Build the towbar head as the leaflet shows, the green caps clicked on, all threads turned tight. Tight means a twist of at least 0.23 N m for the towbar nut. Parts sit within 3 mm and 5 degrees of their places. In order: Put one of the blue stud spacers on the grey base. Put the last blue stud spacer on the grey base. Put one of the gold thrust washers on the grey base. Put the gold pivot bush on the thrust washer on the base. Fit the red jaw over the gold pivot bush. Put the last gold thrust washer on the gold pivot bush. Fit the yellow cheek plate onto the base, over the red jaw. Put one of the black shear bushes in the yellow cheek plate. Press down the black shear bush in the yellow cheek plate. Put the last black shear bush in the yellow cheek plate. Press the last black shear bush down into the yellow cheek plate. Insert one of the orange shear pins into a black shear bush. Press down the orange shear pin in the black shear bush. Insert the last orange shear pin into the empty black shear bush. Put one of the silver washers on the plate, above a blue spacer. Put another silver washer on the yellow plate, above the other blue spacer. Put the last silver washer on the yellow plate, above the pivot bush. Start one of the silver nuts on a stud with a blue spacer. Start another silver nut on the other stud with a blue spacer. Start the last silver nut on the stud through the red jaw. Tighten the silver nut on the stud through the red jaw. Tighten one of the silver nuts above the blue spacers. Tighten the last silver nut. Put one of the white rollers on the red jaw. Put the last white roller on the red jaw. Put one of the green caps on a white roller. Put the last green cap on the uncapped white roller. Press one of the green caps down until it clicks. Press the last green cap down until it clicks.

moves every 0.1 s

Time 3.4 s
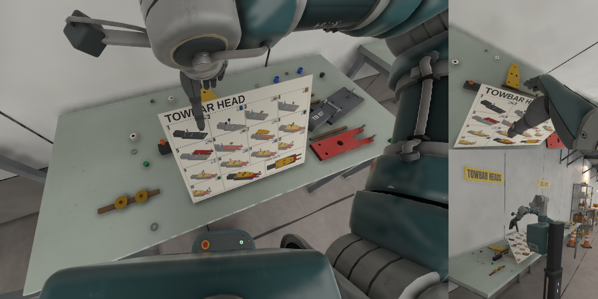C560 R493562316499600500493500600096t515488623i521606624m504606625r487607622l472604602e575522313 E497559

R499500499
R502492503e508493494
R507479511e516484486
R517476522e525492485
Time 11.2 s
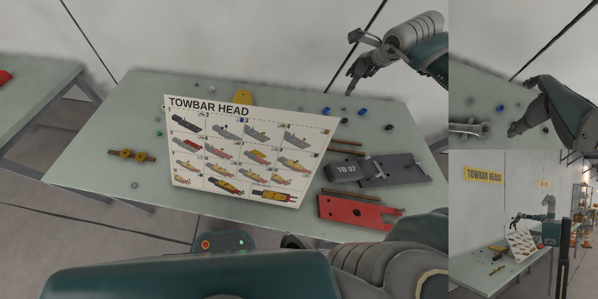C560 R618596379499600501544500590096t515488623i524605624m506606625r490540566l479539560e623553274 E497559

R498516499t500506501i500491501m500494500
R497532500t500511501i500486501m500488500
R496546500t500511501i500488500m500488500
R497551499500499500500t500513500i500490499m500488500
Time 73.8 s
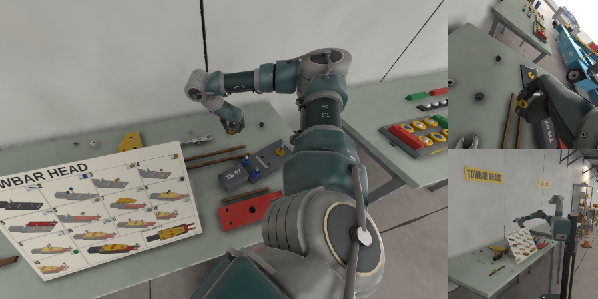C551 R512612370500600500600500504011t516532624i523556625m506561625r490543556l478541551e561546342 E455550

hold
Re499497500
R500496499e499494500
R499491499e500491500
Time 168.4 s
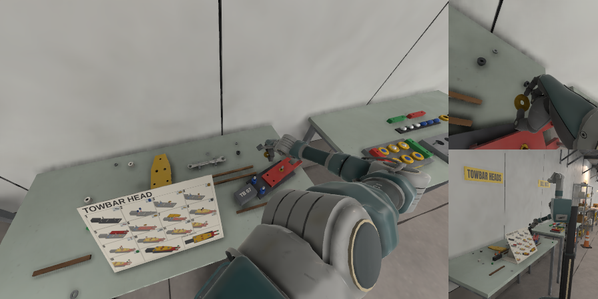C551 R564672384500600500496500600020t517522607i517569608m507546562r490543556l478542551e603588296 E455550

R535486463500511500500e512518443
R535488463499510499500e506521443
R531494467499509499500e500520452
R521506477500507500500e496516469
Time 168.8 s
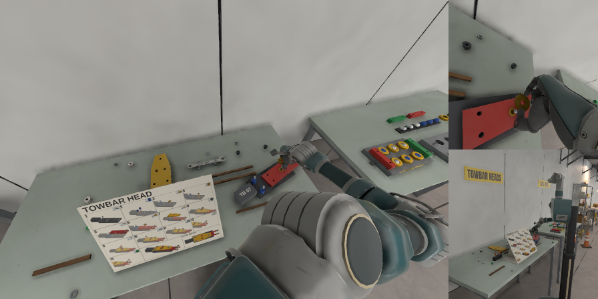C551 R578667370500600500511500599020t517522607i517569608m507546562r490543556l478542551e606595273 E455550

R511512488500504500500
R503509496
R499503499
hold
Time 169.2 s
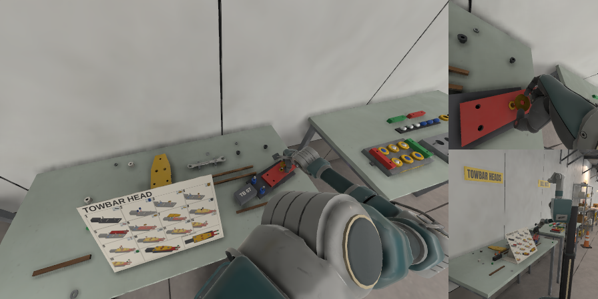C551 R580671368500600500513500599020t517522607i517569608m507546562r490543556l478542551e606598268 E455550

R498500499500501500500
hold
hold
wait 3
R499500501
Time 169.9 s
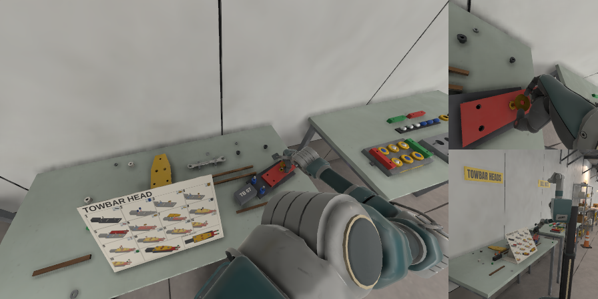C551 R580671368500600500514500599020t517522607i517569608m507546562r490543556l478542551e605598269 E455550

R499500502
hold
hold
hold
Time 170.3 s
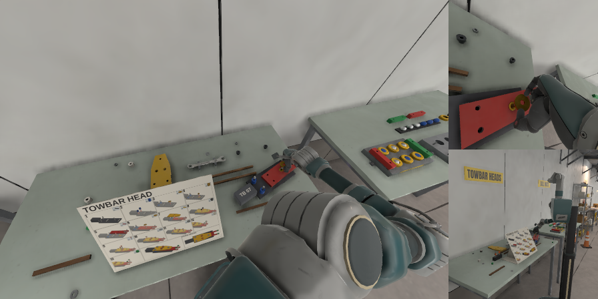C551 R580671369500600500514500599020t517522607i517569608m507546562r490543556l478542551e605598269 E455550

R499500499500500502500
R499501499501500505500
R499502499501500506500
R499502498502500507500
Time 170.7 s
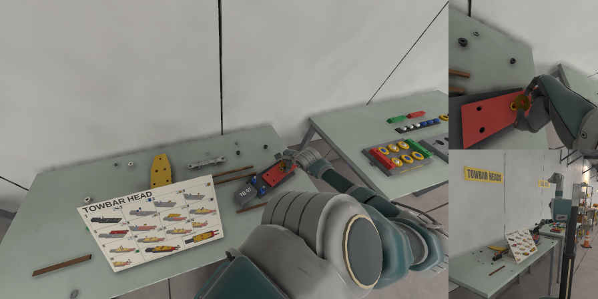C551 R580672369493600501514500599020t517522607i517569608m507546562r490543556l478542551e606598269 E455550

R499502499502500507500
R499502499501500506500
hold
R499501499
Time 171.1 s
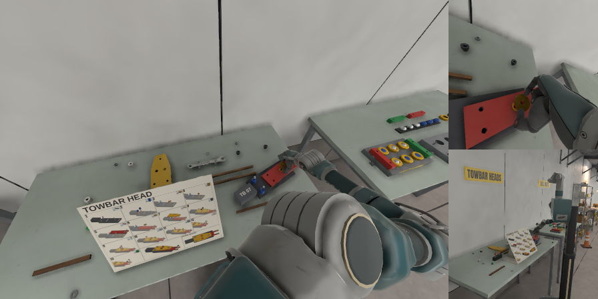C551 R580673368486599502514499599020t517522607i517569608m507546562r490543556l478542551e606597268 E455550

hold
hold
R499500500
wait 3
R498500499501500501500
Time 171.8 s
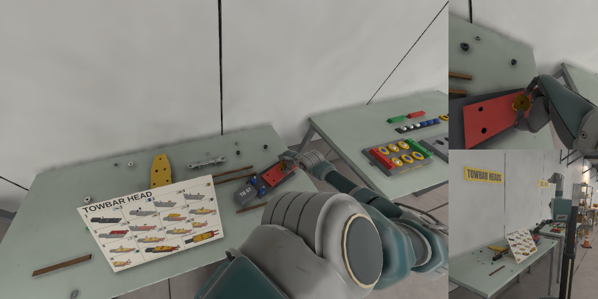C551 R580673368486599503514499599020t517522607i517569608m507546562r490543556l478542551e606597268 E455550

R498500500
hold
R499501500
R499502499
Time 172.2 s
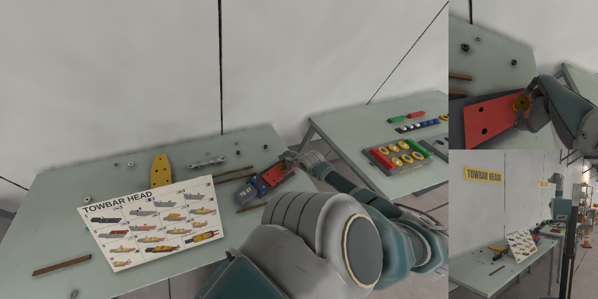C551 R580674369485599503514499599020t517522607i517569608m507546562r490543556l478542551e606597268 E455550

R499502499
R499503499
R499505500
R498506500
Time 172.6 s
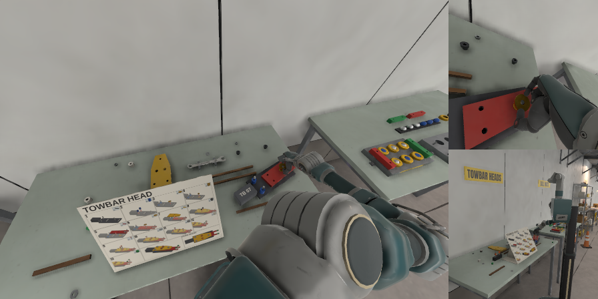C551 R580676369485599503514499599020t517522607i517569608m507546562r490543556l478542551e606598268 E455550

R498505500
hold
R499501499
hold
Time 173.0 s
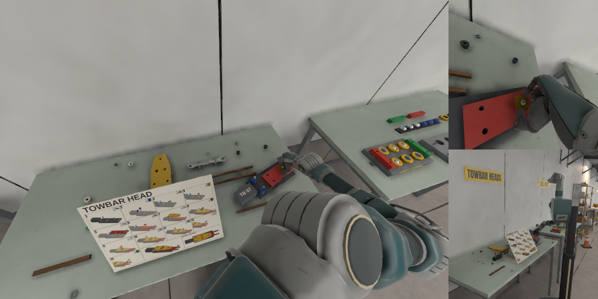C551 R579677369485599503514499599020t517522607i517569608m507546562r490543556l478542551e605599268 E455550

hold
hold
R499500499500500501500
hold
R499501499
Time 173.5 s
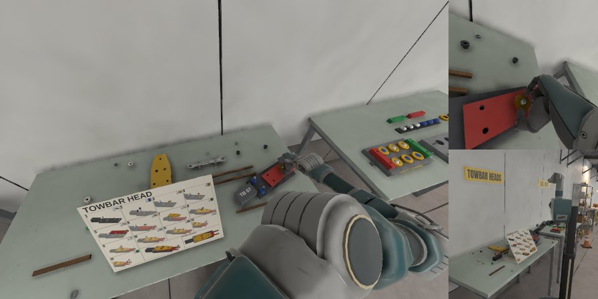C551 R579677368484599503514499599020t517522607i517569608m507546562r490543556l478542551e605598268 E455550

R499501499
R498502499
R498503500
R499504500
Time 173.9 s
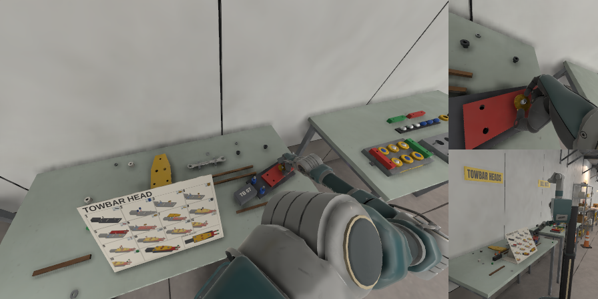C551 R579678368484599503514499599020t517522607i517570608m507546562r490543556l478542551e605599268 E455550

R499505499
R499505499
R499505499
R499504500
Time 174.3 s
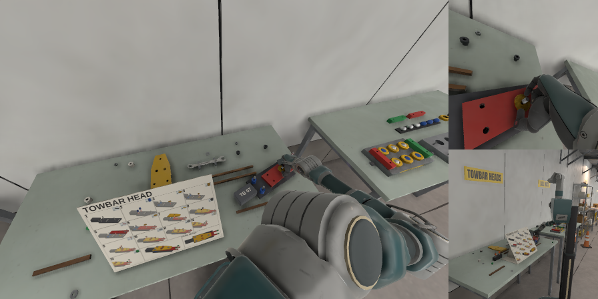C551 R580681368484599503514499599020t516522607i517570608m507546562r490543556l478542551e604600268 E455550

R499503500
R498502499
R498501499
hold
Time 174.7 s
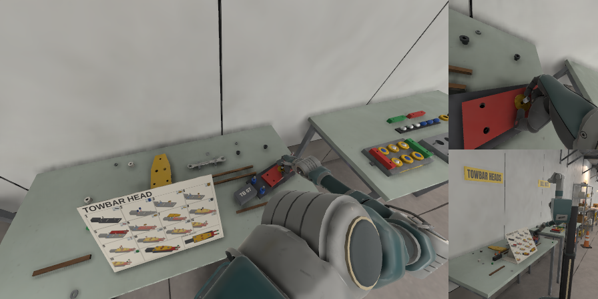C551 R579681368484599503514499599020t516522607i517570608m507546562r490543556l478542551e604600269 E455550

hold
R499500499
hold
hold
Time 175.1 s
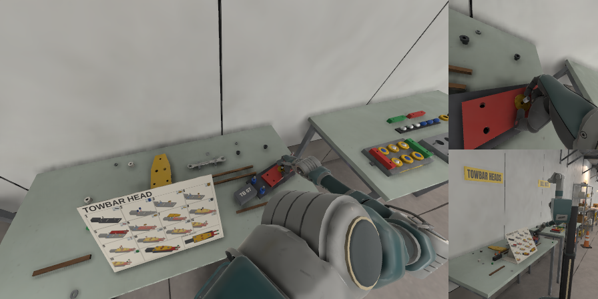C551 R579682368484599503514499599020t516522607i517570608m507546562r490543556l478542551e604600269 E455550

hold
Rt500502499i501495498
Rt500501500i500498500
Rt500499500i500501500
Rt500498500i500502500
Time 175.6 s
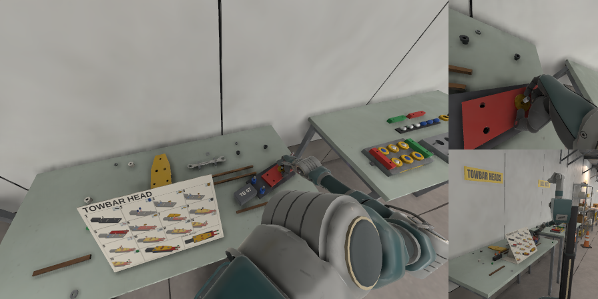C551 R579682368484599503514499599020t516522607i517570608m507546562r490543556l478542551e604600269 E455550

Rt500497500i500503500
Rt499495500i499506500m500499503r500498502l500499502
Ri499506499m500498507r500497504l501498503
Rm500498507r500498506l501498506
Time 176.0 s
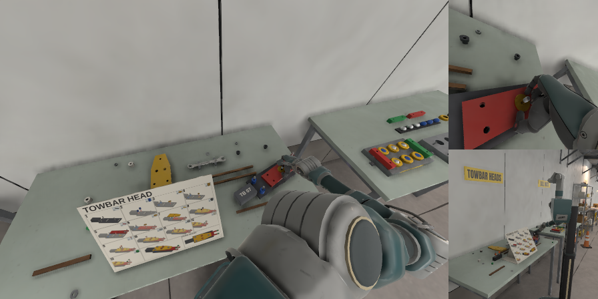C551 R579682368484599503514499599027t516518607i516575608m507544565r490541558l478541553e604600269 E455550

Rt500499500m500499507l500500504
Rm500500505r500500503l500500503
Rr500500502l500500502
Rm500500502r500500502
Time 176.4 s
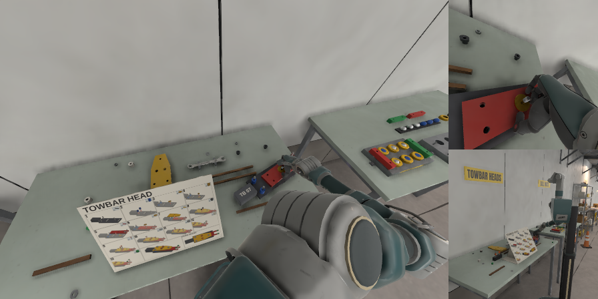C551 R579682368484599503514499599028t516517607i516577607m507543573r490540563l478540558e604600269 E455550

Rr500500502
Rr500500502l501500501
R499497500r500500502
R499487500
R498474500l500499501
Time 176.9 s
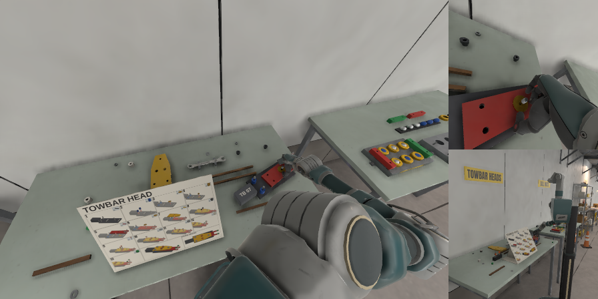C551 R580678368484599503514499599028t516517607i516577607m507543574r490540566l479540559e605599268 E455550

R498461500e509484497
R498455500e506490492
R498453499e501498490
R498456499499500500500e500501492
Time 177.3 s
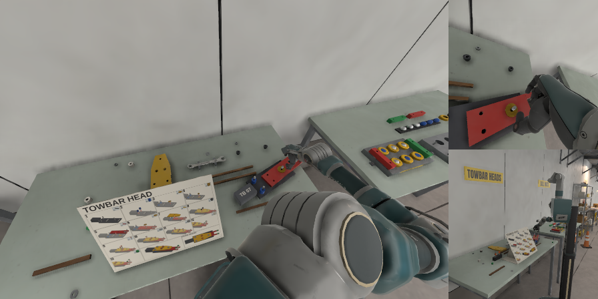C551 R579660368484599503514499599028t516517607i516577607m507543574r490540566l479539560e607596264 E455550

R498463500e502497497
R499473500e501499499
R499485500e499501500
hold
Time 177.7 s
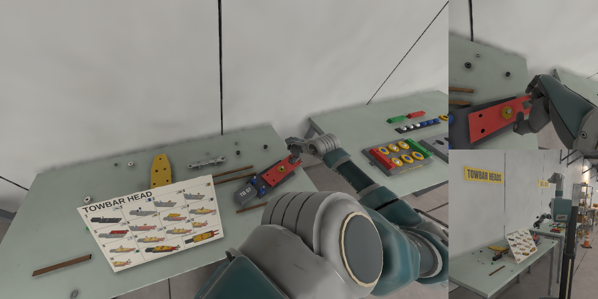C551 R580650368484599503514499599028t516517607i516577607m507543574r490540566l479539560e607596263 E455550

R498499500
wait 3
Rt500499501i500501502m499500501
Rt501495508i500507510m499501512r500499505l500500501
Rt502486515i502517517m498510532r499501526l501497513
Rt500477515i503522514m498538547r497527550l499510537
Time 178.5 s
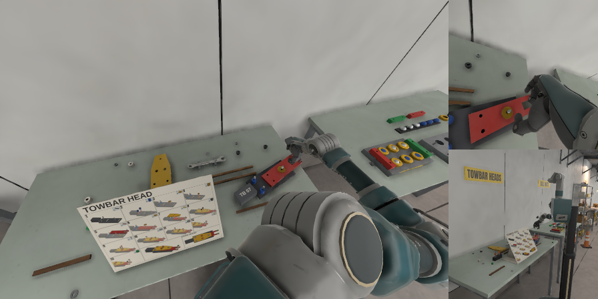C551 R579650368484599503514499599039t517511615i516586618m506544588r490538574l479537563e607596263 E455550

Rt500478508i505516507m498560538r497556549l494542547
Rt499486501m500545519r499557529l492563530
Rt498493499i502505499m500527502r500542506l494552507
Rm500511499r500519498l499526494
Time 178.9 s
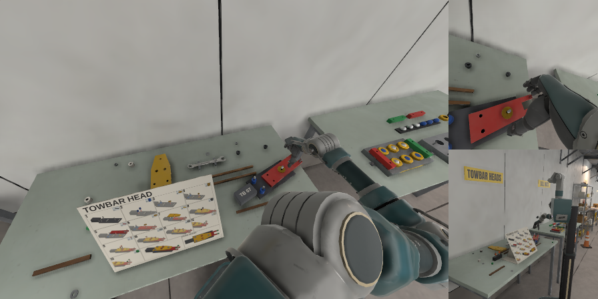C551 R579650368484599503514500599096t516489623i521603625m504599626r488597623l472593608e607596263 E455550

Rr500510499l500511495
Rm500504500
Rr500502500
B503500503
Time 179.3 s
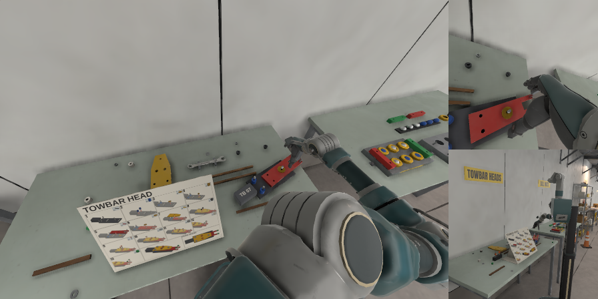C551 R579650368484599503514499599096t515487623i521606624m504606625r488607622l472604602e607596263 E455550

B513499511
B527497522
B540495532
R495501504 B549494540
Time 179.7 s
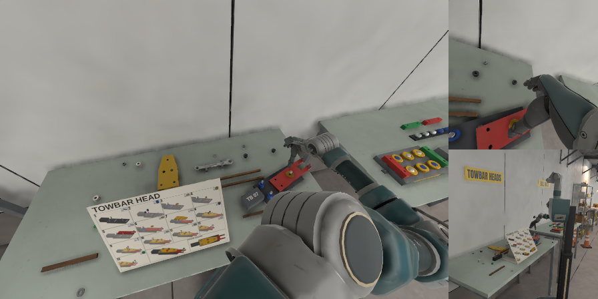C551 R578650370484599503514499599096t515487623i521606624m504606625r488607622l472604602e605596266 E455550

B555494545
B556494545
B551494542
B543495536
